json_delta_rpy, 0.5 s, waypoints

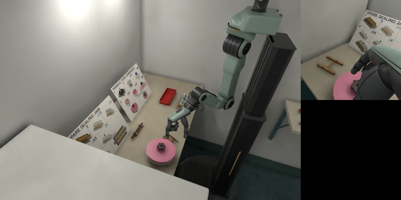R 294 345 208, -15 41 -90, 93 36 0, 53, tips 20 7 149, 20 106 150, 8 53 89, -13 48 79. Camera 220 1140 1052, 22 -76 -61, -95 -30 3

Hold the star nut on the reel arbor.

{"done": true}
